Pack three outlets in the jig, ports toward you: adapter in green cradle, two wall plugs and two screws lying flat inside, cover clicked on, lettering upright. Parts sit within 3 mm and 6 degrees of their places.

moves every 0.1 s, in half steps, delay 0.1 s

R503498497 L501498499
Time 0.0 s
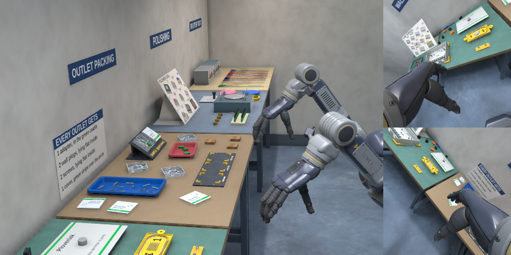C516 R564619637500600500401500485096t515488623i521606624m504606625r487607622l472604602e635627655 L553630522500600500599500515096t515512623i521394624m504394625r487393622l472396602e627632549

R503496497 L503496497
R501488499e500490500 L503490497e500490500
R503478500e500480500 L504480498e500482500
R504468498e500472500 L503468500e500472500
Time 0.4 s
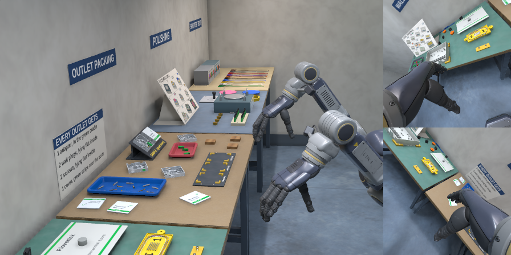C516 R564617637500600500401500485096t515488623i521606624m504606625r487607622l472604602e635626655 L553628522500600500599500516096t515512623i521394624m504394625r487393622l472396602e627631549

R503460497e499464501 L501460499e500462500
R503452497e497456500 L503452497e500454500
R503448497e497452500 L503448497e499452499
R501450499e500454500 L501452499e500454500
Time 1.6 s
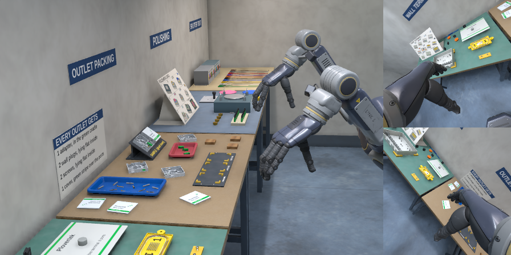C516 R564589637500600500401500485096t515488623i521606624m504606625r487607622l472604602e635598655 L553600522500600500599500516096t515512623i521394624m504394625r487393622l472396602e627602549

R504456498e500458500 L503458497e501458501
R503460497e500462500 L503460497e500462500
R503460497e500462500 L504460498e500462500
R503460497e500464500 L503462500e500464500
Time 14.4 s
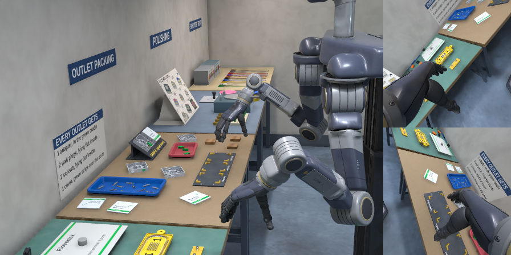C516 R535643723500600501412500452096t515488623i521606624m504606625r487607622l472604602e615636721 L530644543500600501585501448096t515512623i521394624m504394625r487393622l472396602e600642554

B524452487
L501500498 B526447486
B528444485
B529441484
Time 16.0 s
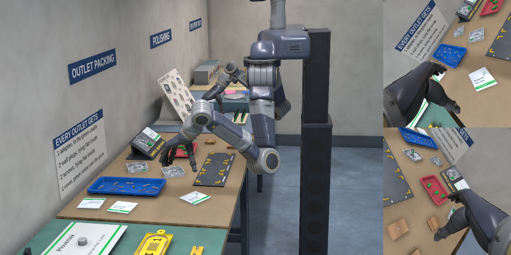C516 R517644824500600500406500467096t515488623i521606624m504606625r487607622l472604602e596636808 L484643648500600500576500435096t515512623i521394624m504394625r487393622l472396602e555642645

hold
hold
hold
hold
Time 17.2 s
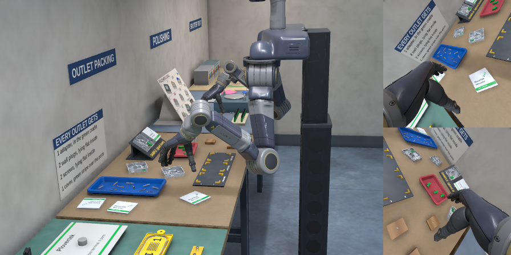C516 R517643824500600500406500467096t515488623i521606624m504606625r487607622l472604602e596636808 L484644647500600500576500435096t515512623i521394624m504394625r487393622l472396602e555642645

E629567
E637571
E631568
E611558
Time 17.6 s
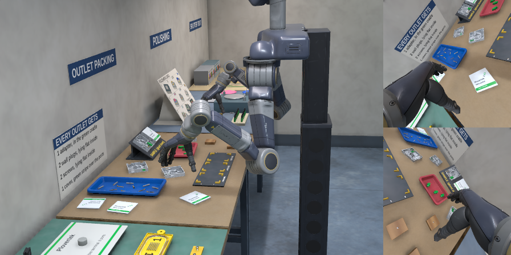C516 R517643824500600500406500467096t515488623i521606624m504606625r487607622l472604602e596636808 L484644647500600500576500435096t515512623i521394624m504394625r487393622l472396602e555642645

E579542
hold
hold
hold
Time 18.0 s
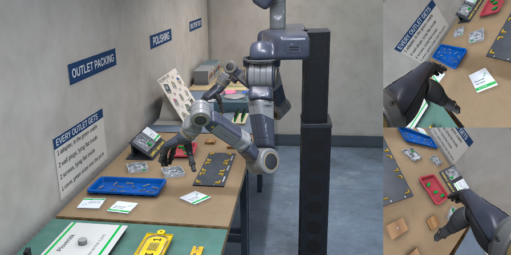C516 R517643824500600500406500467096t515488623i521606624m504606625r487607622l472604602e596636808 L484644647500600500576500435096t515512623i521394624m504394625r487393622l472396602e555642645

hold
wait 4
Ri501500500r500495501
Rm501500500r500472499l501485506
Ri502500500m502500500r501440477l505454502
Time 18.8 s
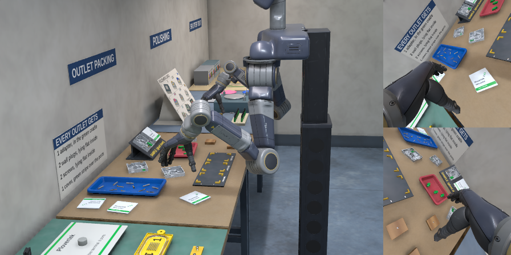C516 R517643824500600500406500467096t515488623i522605624m504606625r487603622l472604603e596636808 L484644647500600500576500435096t515512623i521394624m504394625r487393622l472396602e555642645

Rr502443452l507437477
Rr505469448l506455454
Rr502494469l504484459
Rr500500490l501500481
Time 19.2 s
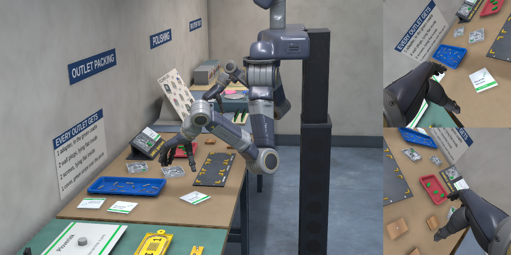C516 R517643824500600500406500467096t515488623i523605624m506606625r490540577l478539581e596636808 L484644647500600500576500435096t515512623i521394624m504394625r487393622l472396602e555642645

Rr500500498l500501494
R494502491r500500499l501500498
R477510468l500500498
R460518440500502500500
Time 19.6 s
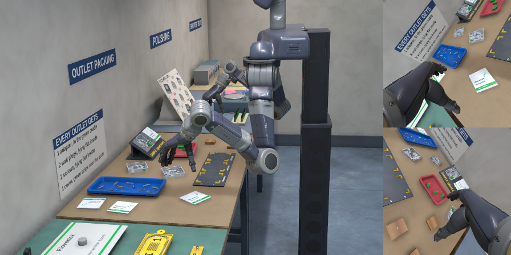C516 R516644822500600500406500467096t515488623i523606624m506606625r490540567l479539561e595637807 L484644647500600500576500435096t515512623i521394624m504394625r487393622l472396602e555642645

R444522419l500500499
R436526409500502500500
R433526405e468514482
R433526405500504502500e465510488
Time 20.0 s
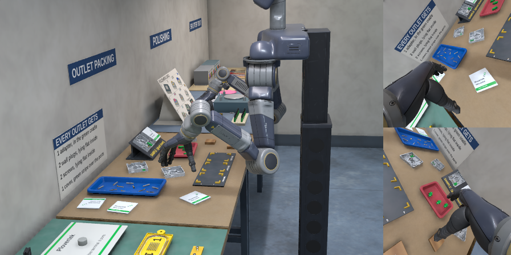C516 R503649804501600500405501468096t515488623i523606624m506606625r490540566l478539560e587641802 L483644647500600500576500435096t515512623i521394624m504394625r487393622l472396602e555642645

R435528405e460506495
R435530405500502502500
R433528405500502502500
R431528405
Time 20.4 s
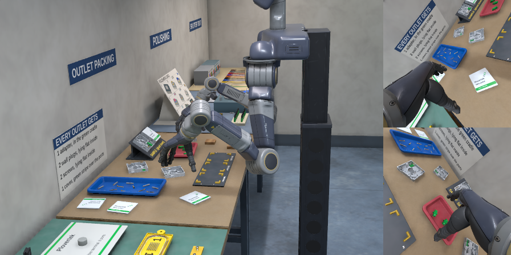C516 R488656783501600500405501470096t515488623i523606624m506606625r490540566l479539560e577641802 L484644647500600500576500435096t515512623i521394624m504394625r487393622l472396602e555642645

R428528410500504502500
R421526417
R412524425e397468516
R402522435498502502500e392460509
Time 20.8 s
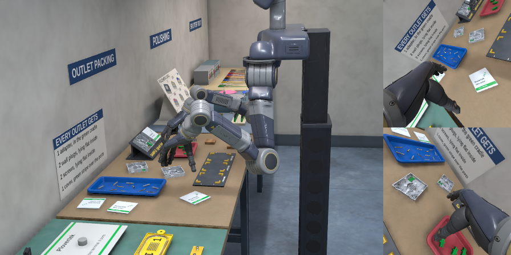C516 R474661766501600501404501472096t515488623i523606624m506606625r490540566l479539560e563639805 L484644647500600500576500435096t515512623i521394624m504394625r487393622l472396602e555642645

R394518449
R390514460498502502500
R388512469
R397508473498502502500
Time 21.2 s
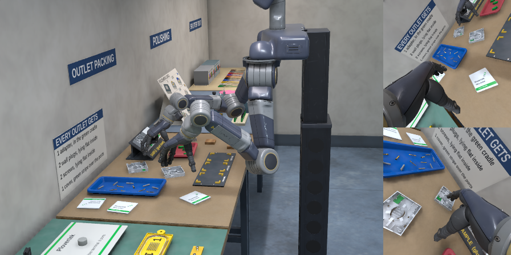C516 R451666753501600501404501472096t515488623i523606624m506606625r490540566l479539560e540629804 L483644647500600500576500435096t515512623i521394624m504394625r487393622l472396602e555642645

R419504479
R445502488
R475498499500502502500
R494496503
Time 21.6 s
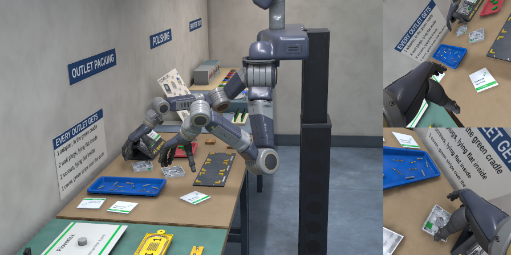C516 R433668748501600500404501473096t515488623i523606624m506606625r490540566l479539560e525621796 L483644647500600500576500435096t515512623i521394624m504394625r487393622l472396602e555642645

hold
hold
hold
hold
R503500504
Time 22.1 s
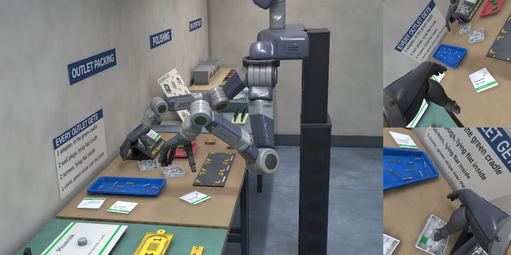C516 R432668748500600501404500474096t515488623i523606624m506606625r490540566l479539560e524620796 L484644647500600500576500435096t515512623i521394624m504394625r487393622l472396602e555642645

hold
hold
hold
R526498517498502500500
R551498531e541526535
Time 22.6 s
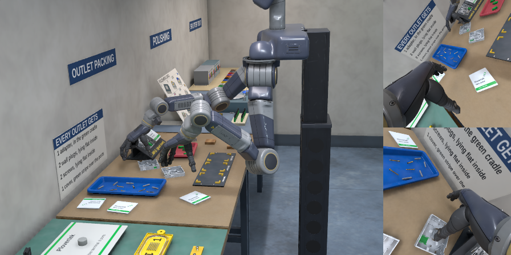C516 R432668748500600501404500474096t515488623i523606624m506606625r490540566l479539560e524620796 L484644647500600500576500435096t515512623i521394624m504394625r487393622l472396602e555642645

R555498534500504500500e546526536
R546498530
R528500517
R509500506
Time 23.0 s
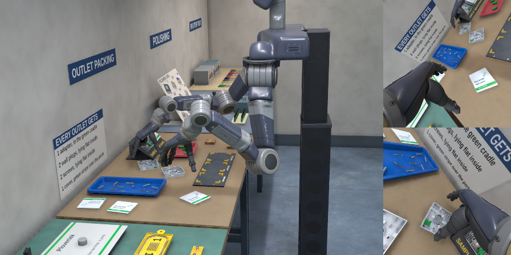C516 R442668755500600500403500476096t515488623i523606624m506606625r490540566l479539560e534626803 L484644647500600500576500435096t515512623i521394624m504394625r487393622l472396602e555643645

hold
hold
R502520500
R504542499
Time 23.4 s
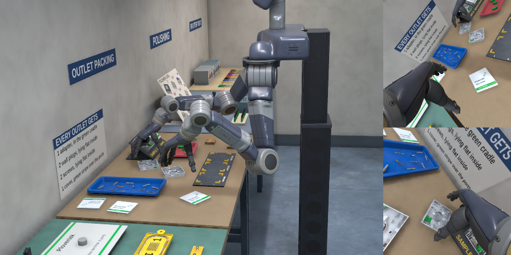C516 R443668755500600500403500476096t515488623i523606624m506606625r490540566l479539560e535627803 L483644647500600500576500435096t515512623i521394624m504394625r487393622l472396602e555643645

R504546499
R502538500
R502528500
R502518502
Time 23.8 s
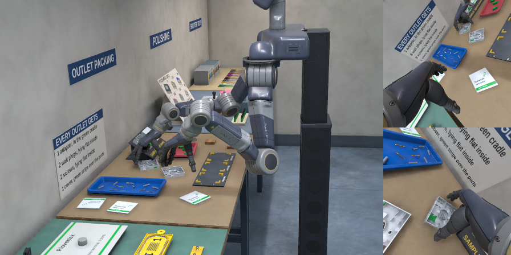C516 R443677755500600500403500476096t515488623i523606624m506606625r490540566l479539560e537629801 L484644647500600500576500435096t515512623i521394624m504394625r487393622l472396602e555643645

hold
hold
R500498500
Rt500508501i500489501m500492500
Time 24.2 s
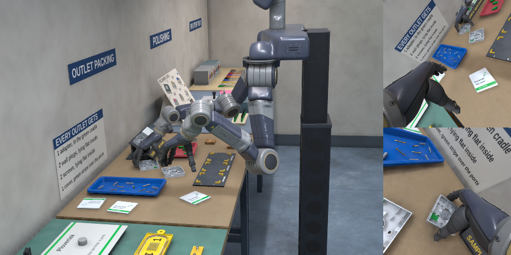C516 R443680755500600500403500476096t515488623i523606624m506606625r490540566l479539560e537629800 L484644647500600500576500435096t515512623i521394624m504394625r487393622l472396602e555643645

Rt500512501i500485501m500488500
Rt500513501m500488500
Rt500503500m500495500
Ri500499500m501500500
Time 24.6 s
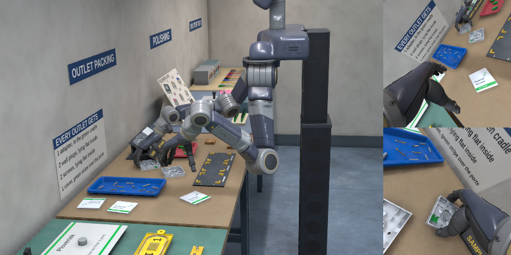C516 R443680755500600500403500476082t515497624i523594625m506595625r490540566l479539560e537629800 L484644647500600500576500435096t515512623i521394624m504394625r487393622l472396602e555643645

Rt500509501i500495501m500497500r500500499l500500499
Rt501518502i500493501m500494500r500500497l501500497
Rt501522501i500489501m500491500
Rt501520501r500500497l501501497
Rr500500497l501500497
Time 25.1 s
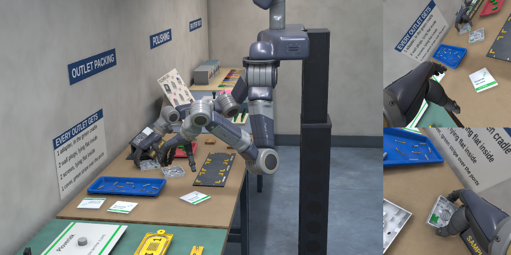C516 R443680755500600500403500476081t515499624i524594625m506595625r490540564l479539557e537629800 L484644647500600500576500435096t515512623i521394624m504394625r487393622l472396602e555643645

Ri499489501m500491500r500500497l500500498
Rr500500497l500500498
hold
R502494502r500500497l500501498
R502486502
